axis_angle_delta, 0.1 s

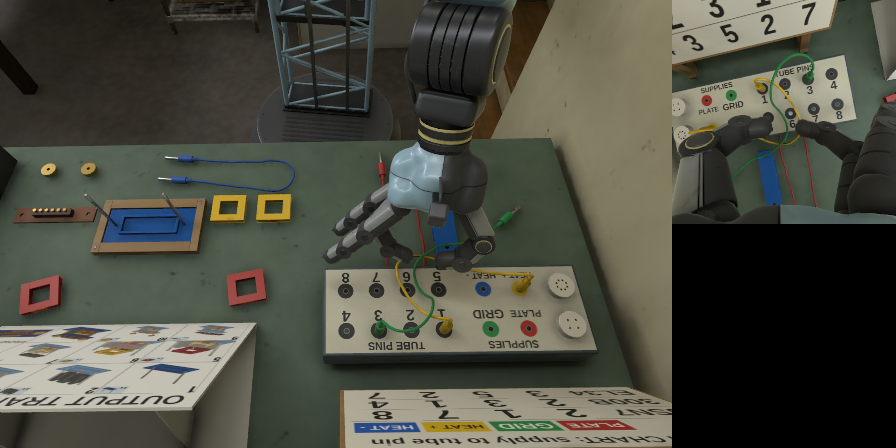R 887 277 147, 44 3 -90, -12 -99 -9, 28, tips 0 -27 158, 30 122 159, 0 24 160, -30 125 157. Camera 1130 192 678, -48 -7 -88, -12 99 -2

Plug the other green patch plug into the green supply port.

position: -4.0 4.1 -0.1; rotation: 0.41 0.52 -0.75 16.0; gripper: 2.7; thumb: 0.0 0.1 0.0; index: 0.0 0.4 -0.3; middle: 0.0 0.0 0.0; ring: 0.0 0.0 0.0
